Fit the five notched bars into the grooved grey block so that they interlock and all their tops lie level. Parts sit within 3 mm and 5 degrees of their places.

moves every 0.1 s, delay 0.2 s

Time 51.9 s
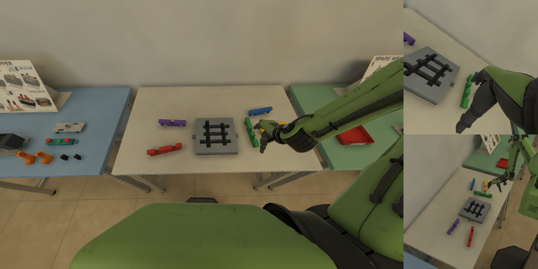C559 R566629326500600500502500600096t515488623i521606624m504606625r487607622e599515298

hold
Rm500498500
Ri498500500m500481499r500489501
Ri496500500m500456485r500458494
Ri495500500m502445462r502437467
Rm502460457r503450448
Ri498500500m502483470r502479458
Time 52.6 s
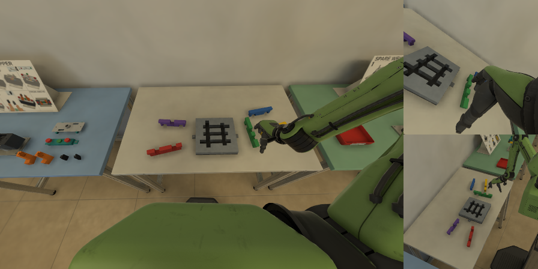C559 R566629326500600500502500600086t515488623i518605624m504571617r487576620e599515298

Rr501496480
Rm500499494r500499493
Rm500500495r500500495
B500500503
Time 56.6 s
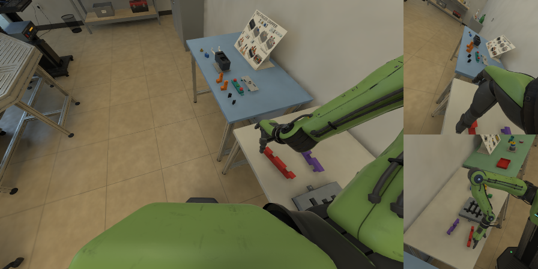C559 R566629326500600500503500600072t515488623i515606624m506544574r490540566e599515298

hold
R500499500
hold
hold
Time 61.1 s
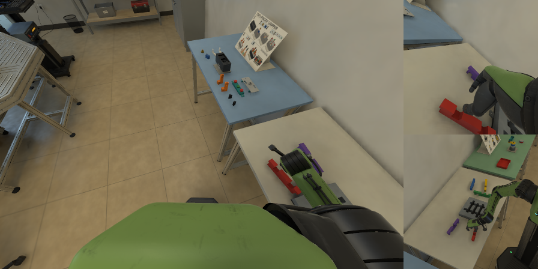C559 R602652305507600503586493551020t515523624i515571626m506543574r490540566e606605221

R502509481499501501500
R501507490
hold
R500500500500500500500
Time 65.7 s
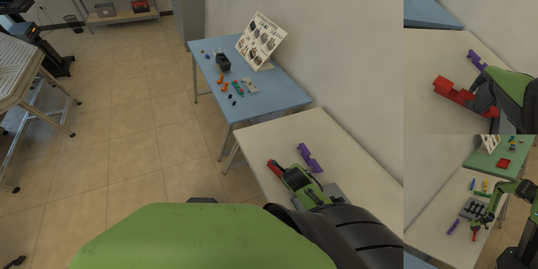C559 R603666296500600500587500550006t514532624i517562625m506544566r490537558e605603214

R500477500502500497500
R499466500503500495500
R497460501503499494500
R491465511502495495500
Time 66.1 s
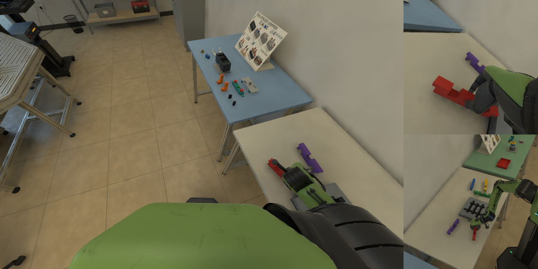C559 R604661296502600501587497550006t514532623i517562625m506544566r490537558e608600215

R485476523500491497500
R480486531499488499500
R478493533499487501500
R478498535499486501500
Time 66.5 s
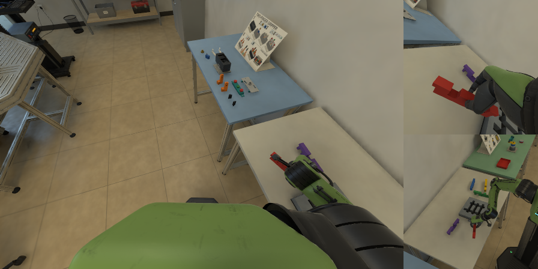C559 R600647301509600505583490555006t513532623i517562625m506544566r490537558e612597219

R479500535499486501500
R479502534498487501500
R481505530497488501500
R484508523497490501500
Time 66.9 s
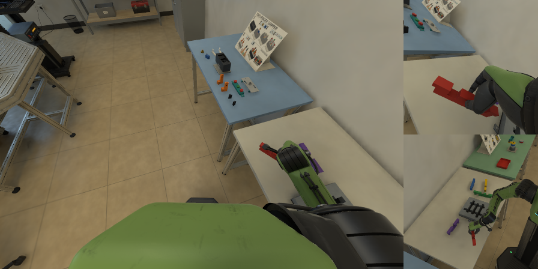C559 R590646317506600504569493572006t513532623i517562625m506544566r490537558e594618231

R489509516497492500500
R494506509
R498502503500498500500
hold
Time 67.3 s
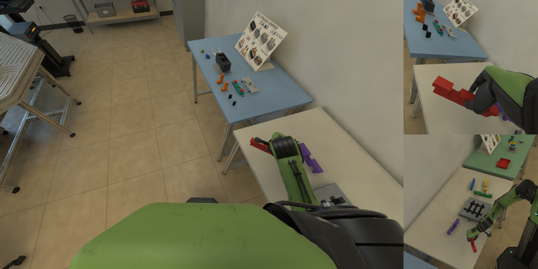C559 R585649325506600500559497581006t513532623i517562625m506544566r490537558e586624237

hold
hold
hold
B500500494
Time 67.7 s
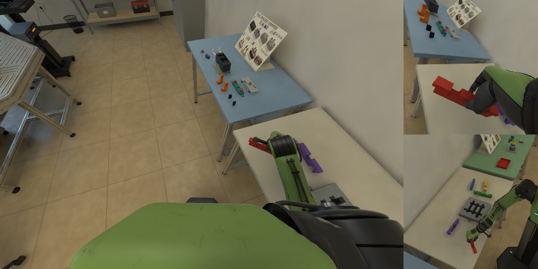C559 R584649326506600500557497582006t513532623i517562625m506544566r490537558e585624237

B500500483
B500500469
B500500457
R501499499 B500500447
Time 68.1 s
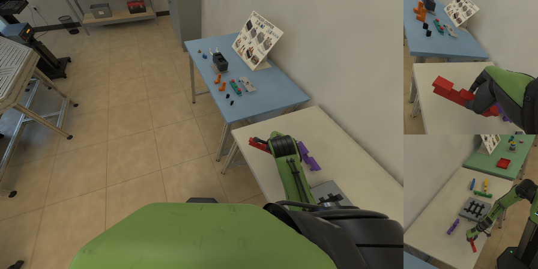C559 R584649326506600500558497582006t513532623i517562625m506544566r490537558e585624238

R501499499500501500500 B500500439
R500500499 B500500432
B500500426
R500500499 B500500422
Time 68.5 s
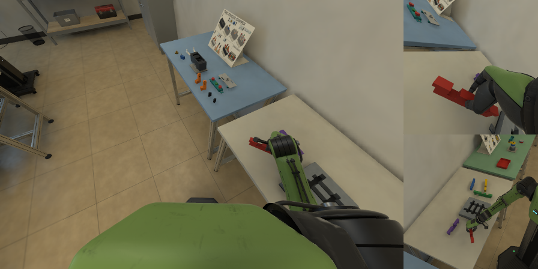C559 R585649326505600500558497581006t513532623i517562625m506544566r490537558e585624239

B500500421
B500500421
B500500425
B500500430
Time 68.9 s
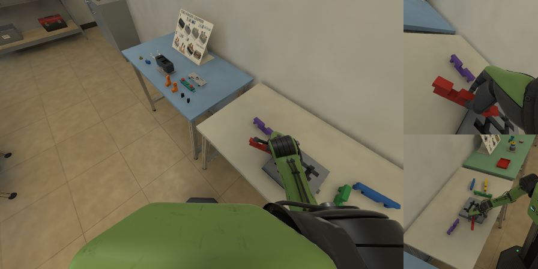C559 R585649326505600500558497581006t513532623i517562625m506544566r490537558e586624237

B500500437
B500500445
B500500456
R499499501 B500500467
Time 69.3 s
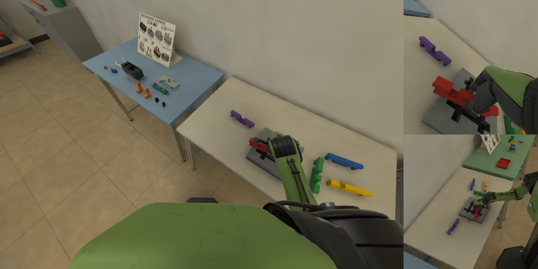C559 R585649326505600500558497581006t513532623i517562625m506544566r490537558e585624239

B500500479
hold
R499500501
hold
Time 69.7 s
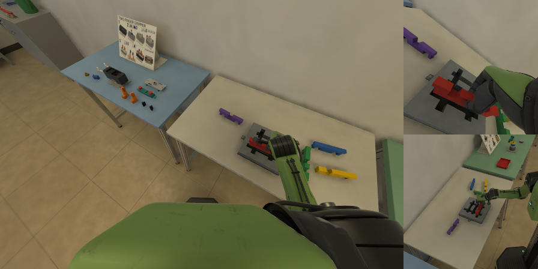C559 R584649326505600500558497581006t513532623i517562625m506544566r490537558e585624238

hold
hold
hold
R500500500500500500500
hold
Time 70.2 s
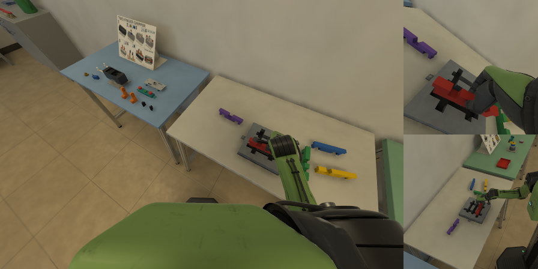C559 R584649326505600500558497581006t513532623i517562625m506544566r490537558e585624238

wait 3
R499501500500501501500
R499503501501502502500
R500506502501503502500
R500507501501503502500
R500509501500502502500
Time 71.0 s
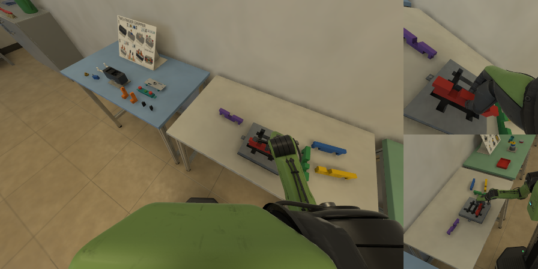C559 R584650327504600500559497580006t513532623i517562625m506544566r490537558e585625237

R500511500500501502500
R500510500
R500508500
hold
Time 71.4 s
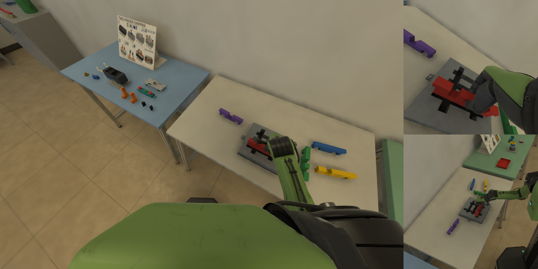C559 R584655327501600501562499578006t513532623i517562625m506544566r490537558e584625236

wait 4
R500500500
hold
hold
hold
R500501500
R500503500
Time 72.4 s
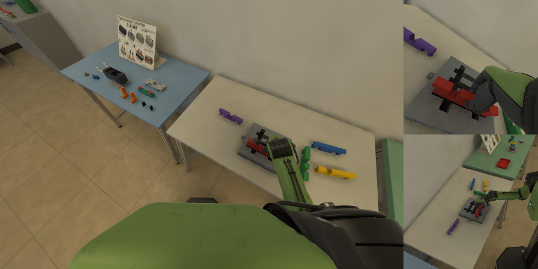C559 R584656327500600501562499579006t513532623i517562625m506544566r490537558e584625236

R500505500500500501500
R499505500
R499505500
R500505500
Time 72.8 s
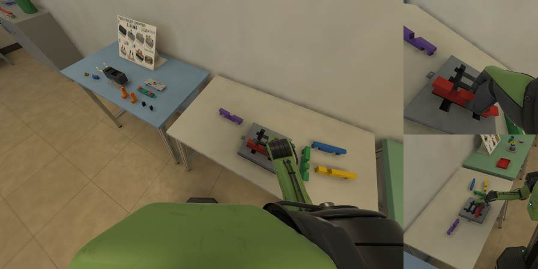C559 R584658327500600501562500578006t513532623i517562625m506544566r490537558e583625236

R500505500
R500504500
R500502500
R500500500500501500500
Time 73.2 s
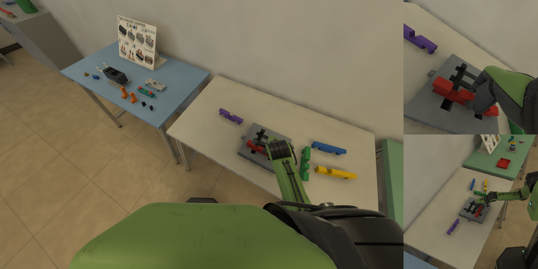C559 R584660327499600501562500579006t513532623i517562625m506544566r490537558e583625235

hold
R499499500500500500500
R499502500
R500507500e500507500
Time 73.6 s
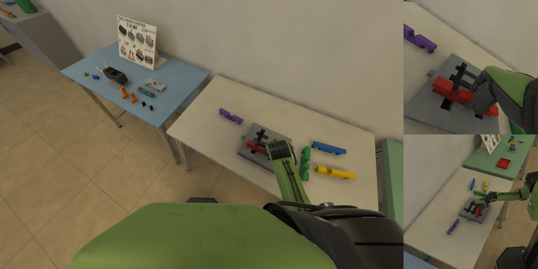C559 R585660327499600501562500578006t513532623i517562625m506544566r490537558e583626235

R500511500e500512501
R500509500e500511501
hold
hold
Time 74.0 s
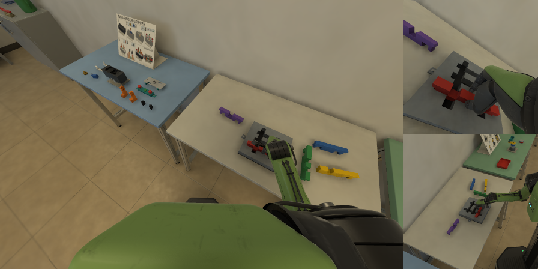C559 R585661327499600500562500578006t513532623i517562625m506544566r490537558e583625235

hold
hold
Rt503519494i503480493
Rt501505499i501495499
Rt500499500i499501500
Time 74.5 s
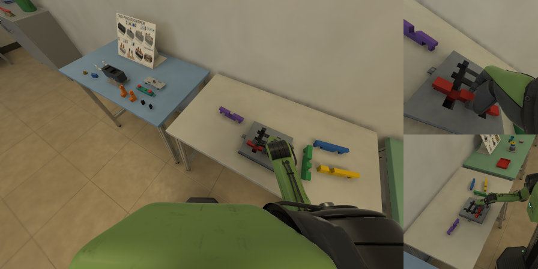C559 R585660327499600501562500578006t513532623i517562625m506544566r490537558e583626235

Rt500498500i499502500
Rt500497500i500503500
R499498500t500495500i500505500m500500501r500500501
R499489500500500499500t501493500i499508500m500500504r500501504
